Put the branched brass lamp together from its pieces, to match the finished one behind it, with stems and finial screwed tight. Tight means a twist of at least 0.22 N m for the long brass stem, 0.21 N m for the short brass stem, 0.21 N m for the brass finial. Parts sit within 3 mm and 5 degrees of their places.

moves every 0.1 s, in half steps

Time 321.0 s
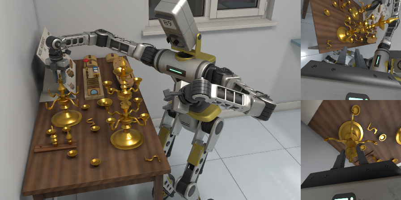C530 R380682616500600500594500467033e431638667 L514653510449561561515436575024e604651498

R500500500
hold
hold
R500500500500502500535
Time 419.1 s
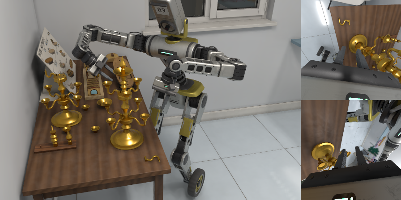C530 R451675617573568505552440561028e411637687 L508684550470595495405471510033e595644568

L503604455510478477500e463520490
L503604455508478477500
L501602458506478477500
L500604462504480479500
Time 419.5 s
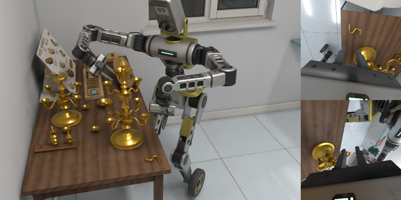C530 R451676617573568504552440561028e411637687 L508704542486599497401485494033e585649566

L498598464504482481500
L497590468504484485500
L498576478503486490500
L498558486501490492500
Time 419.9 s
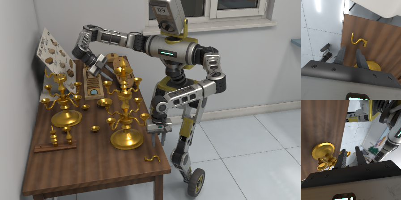C530 R451676617573568505552440561028e411637687 L508725535498600500402498481033e574658565

L499538492499492494500
L498522496500496498500
L500510498
L500502498500500500500
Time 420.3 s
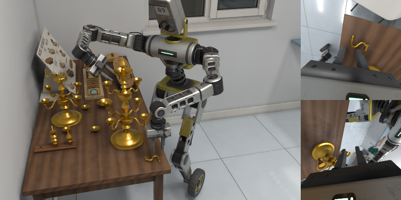C530 R451675617573568505552440561028e411637687 L508729534500600500402500478033e571660566

hold
hold
hold
L503510490500500500488
L504524479
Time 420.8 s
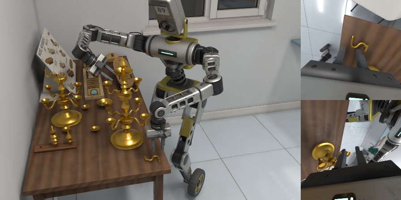C530 R451675617573568505552440561028e411637687 L508730533500600500402500478027e571661566

L505538475
L506544477
L504538485
L500528496
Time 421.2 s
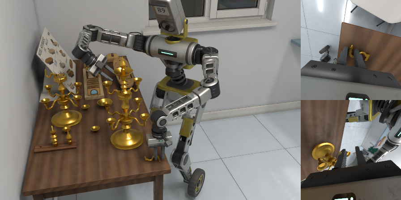C530 R451676617573568505552440561028e411637687 L509737529500600500402500478021e568665567

L500516500
L500506500
hold
hold
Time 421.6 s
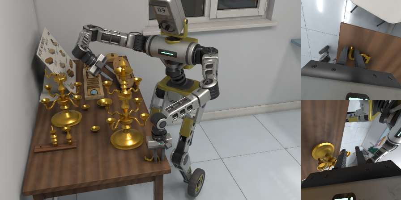C530 R451675617573568505552440561028e411637687 L509740529500600500402500478021e567666567

L500500500500500500479
L500500500
hold
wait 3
L500488500
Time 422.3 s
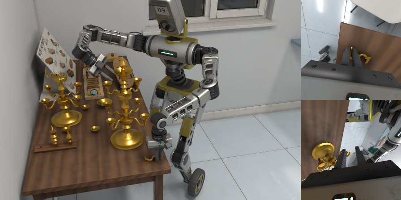C530 R451676617573568505552440561028e411637687 L509740529500600500402500478009e567666567

L500474500
L498456500498502502500
L498442502496508504500
L496418502494512505500
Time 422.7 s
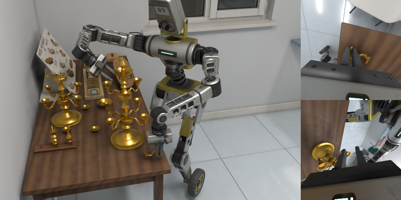C530 R451676617573568505552440561028e411637687 L509733529499600499402499480009e570662566

L495398507494516505500
L493390509493518507500
L491390509493520507500
L491390509493520507500
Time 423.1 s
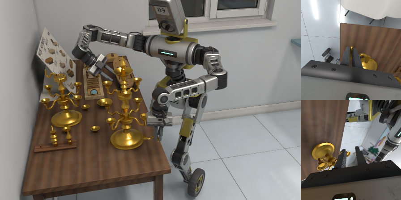C530 R451675617573568505552440561028e411637687 L507709530494600493400493494009e576652565

L489390511491520507500e517446506
L489390513491522507500
L490390515491522507500
L488392517489522507500
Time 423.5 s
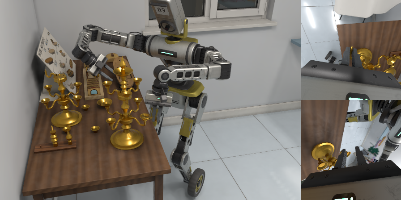C530 R451676617573568505552440561028e411637687 L505685533487598488401488511009e578641567

L486392520489522507500
L484392520487524507500
L482392522487524506500
L483394526487524506500
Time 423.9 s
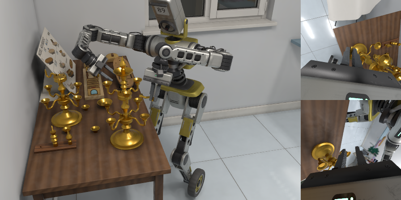C530 R451676617573568505552440561028e411637687 L502662537479596481405485529009e578632569

L481394530485524506500
L478398535483524506500
L474400539482522504500
L471402543482522504500
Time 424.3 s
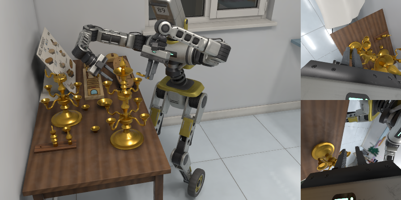C530 R451676617573568505552440561028e411637687 L497640545472592474413487547009e575622574

L469406550480522504500
L464416560478522502500
L459428571478522502500
L452450580478522500500e475460533
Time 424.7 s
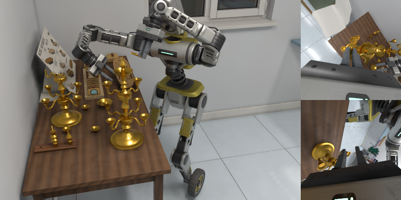C530 R451676617573568505552440561028e411637687 L489621558465587465422494562009e569613580

L451476586478520500500
L451510586478520500500
L455542581478518500500
R500500498 L459566571478518498500
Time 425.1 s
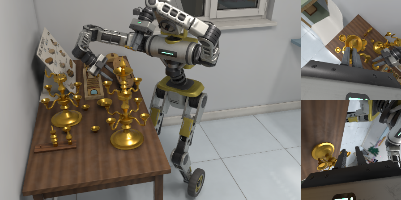C530 R451676617573568505552440561028e411637687 L480621574460581458431504572009e565609584

L467578562478518498500
L470586556478518498500
L473590551478516498500
L475594547477514496500
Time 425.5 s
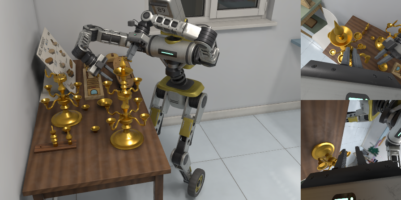C530 R451675617573568505552440561028e411637687 L472640588455572448442520579009e560611583

L477596545479514496500
L477596543479514496500
L478594541481512496500
L478588541483510496500e444514520
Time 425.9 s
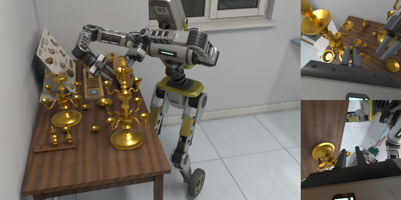C530 R451675617573568505552440561028e411637687 L467661597451565442451534580009e550615585

Re502494498 L480580540486510498500e442514524
L482562536488508499500
L485546532492504499500
L488526523
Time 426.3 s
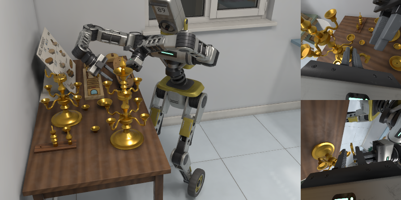C530 R451675617573568505552440561028e412636687 L463675605449560439455542579009e538618590

L492508517
L497500508500502500500
hold
hold
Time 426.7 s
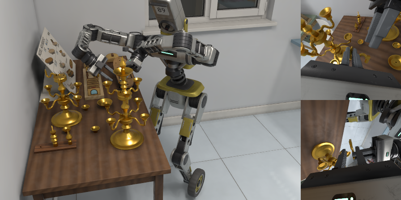C530 R451675617573568505552440561028e412637687 L462676607449560439456543579009e536618591

L500498500
hold
hold
hold
R507510505
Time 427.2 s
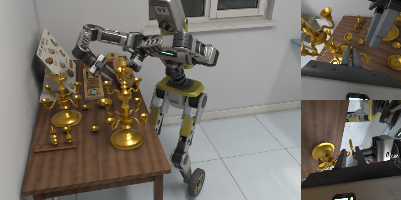C530 R451676617573568504552440561028e412637687 L462676607449560439456543579009e536618591

R515520508498500498500
R523530510498502498500
R527532509
R525528507498502500500
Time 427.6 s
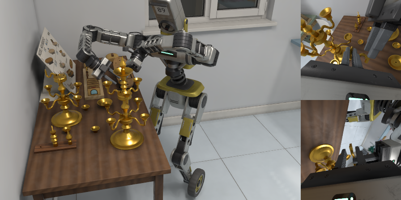C530 R456681619574567503552440561028e411639689 L462676607449560439456543579009e536618591

R521520504
R510510501
hold
hold
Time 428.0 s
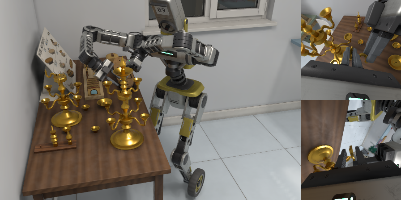C530 R458684619574567502552441561028e410640690 L462676607449560439456543579009e536618591

R500500500500500500472
hold
hold
hold
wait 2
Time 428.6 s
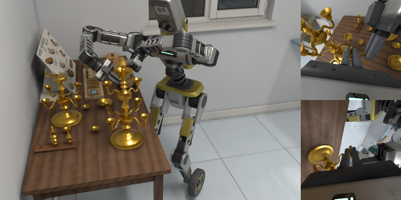C530 R458684619574567502552441561009e410640690 L462676607449560439456542579009e536618591

L500500500500500500515
hold
hold
hold
R488496497496496502500 L505494508
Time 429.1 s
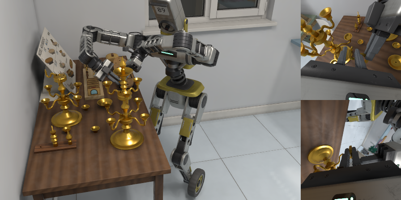C530 R458684619574567502552440561009e410640690 L462676607449560439456542579024e536618591

R467492494490492505500 L516482518
R441484494481482512500 L523472528
R421478497470468521500 L525472527
R413474499465460526500 L532478517
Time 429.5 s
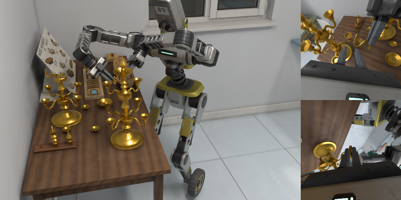C530 R447681618567574502547454575009e411639689 L466671612448560439456542579024e538615593

R416472503465456528500 L544482499
R420472505465452528500 L553488486
R422474503467450530500 L553494474
R424474502471450529500e508478495 L548498475
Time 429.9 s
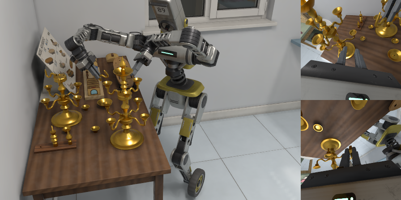C530 R429675619550587502524484596009e411636689 L477669610448560439456542579024e546613588

R426474504475448529500 L537494486
R426474504477448529500 L524492497
R424474504479446528500
R422474505483444528500
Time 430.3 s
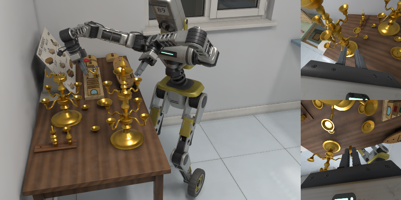C530 R413670620530595501486503599009e413633688 L482667608448560439456542579024e551612586

R420472505485444530500
R418472505489446529500
R418474503493450527500
R426482502494456523500
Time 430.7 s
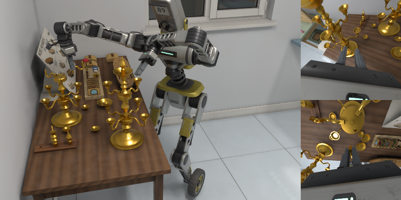C530 R396664621510599501448504585009e414630685 L482668608449560439456543579024e551612586

R438496503496464519500
R456506503499476512500
R478512500501490506500
R492512499
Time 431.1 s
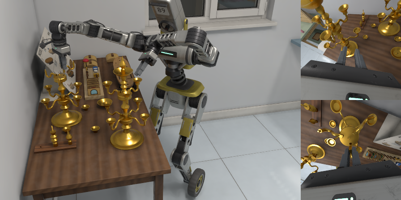C530 R386664621501600501433500574009e414630684 L482668608449560439456542579024e551612586

hold
hold
hold
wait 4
R500504498
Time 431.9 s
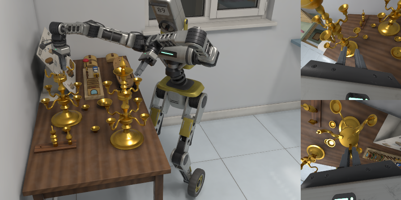C530 R386665621500600501433500574009e414631684 L482668608449560439456542579024e551612586

R498508496
R498510496
R500510500
R500512500
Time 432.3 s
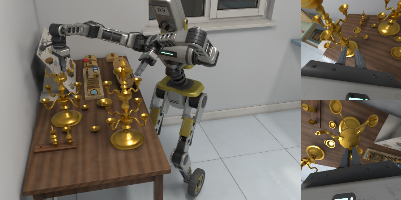C530 R386667621500600501433500574009e414632684 L482668608449560439456542579024e551612586

R500512500
R500508500
hold
hold
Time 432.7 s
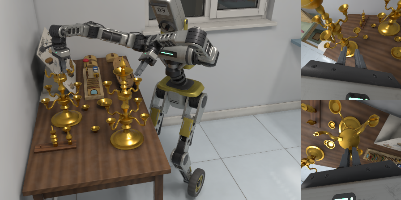C530 R385669621500600501433500574009e413632684 L482668608449560439456542579024e551612586

R500514500
R500526500
R500520500
hold
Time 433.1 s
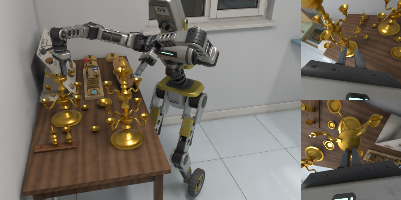C530 R385672621500600501433500574009e413634685 L482668608449560439456542579024e551612586

hold
R500504500500500500513
hold
hold
hold
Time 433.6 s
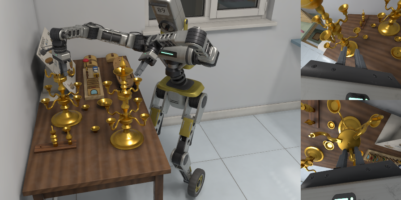C530 R385673621500600500433500574022e413634685 L482668608449560439456542579024e551612586

R500496500 L504498498
R500486500 L517492488506500497500e531496489
R502472500 L534484476513502494500e563500473
R502458502498500500500 L550478462525504491500
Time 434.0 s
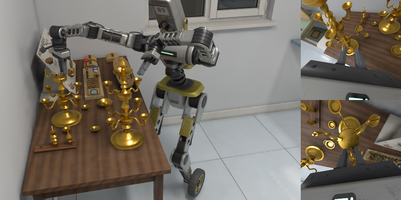C530 R386669621500600500433500574022e413633685 L487665605450566444458538582024e557612583

R499450506494500499500 L561474451535504486500
R496440523484500498500 L569476446536504484500
R494432541471500495500e498490571 L573478452532504484500
R494434555461500494500 L574478474527504485500
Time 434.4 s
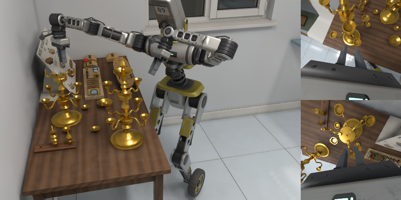C530 R385655627503599485433513573022e413630692 L502660595456583464464520591024e583621574

R493442561459500494500 L570476492521504486500
R491446563459500494500 L554476496511502491500
R491446561459500494500 L538480494506500495500
R492446559461500496500 L520490496502500498500
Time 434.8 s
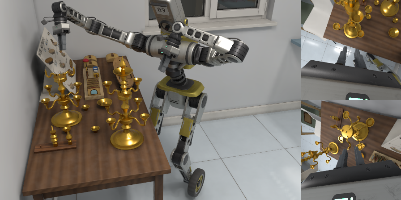C530 R383643640506589455434537566022e413636711 L513656594460588472466514593024e595624575

R494448555467500496500
R495458543479500496500 L500500500
R495470529490500497500
R499484512
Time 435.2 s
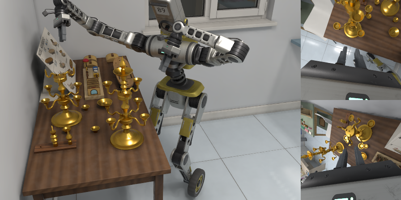C530 R382635649508582443435548560022e414639719 L513655594461588472467515593024e596624575

R500496504
hold
hold
B499500503
B497500511
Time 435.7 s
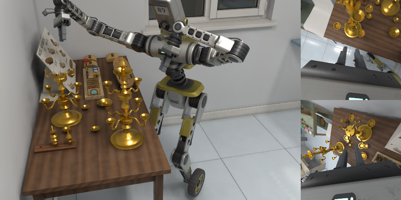C530 R382635648508582443435548559022e414639719 L514656594461588472466515593024e596624575

B494500523
L502500500 B491500535
R502498498 B487499546
L502500500 B485499556
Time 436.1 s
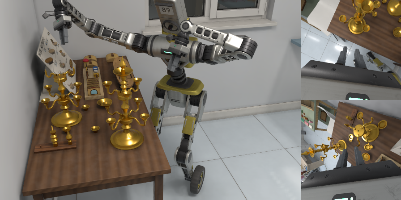C530 R388635636514582445430547553022e412639710 L523656595464588468457515589024e608624585

R500500498 B483499564
B482499570
L502500500 B480499575
B479499578
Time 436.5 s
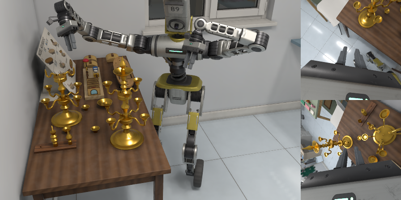C530 R405635610526582449419547535022e412639690 L548656602472588461438515577024e629624609

B479498578
R502500500498500500500 B480498576
R500500500 B481499572
B483499567
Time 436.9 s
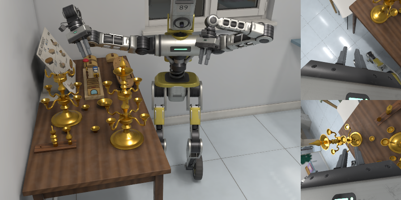C530 R428635591537582456414548516022e416639670 L568655615481588455422515561024e647624640

B485499560
B487499552
R496502500 L498500498 B489500541
B492500530
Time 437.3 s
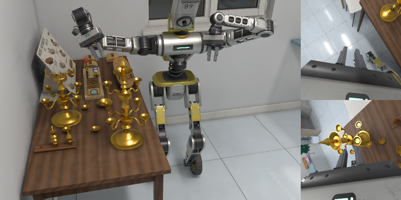C530 R443635581542582461412548504022e422639656 L579655624488588453415515550024e654624663

B495500517
R498500500 L498500498 B500500506
B508500500
R498500500 B520500498
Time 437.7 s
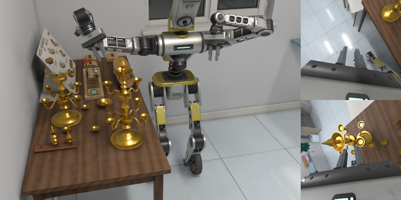C530 R446635578544582462412548501022e423639653 L581655624489587453413515547024e655624666

B533500497
B545500496
R502502496 B553500495
L500502498 B559499494
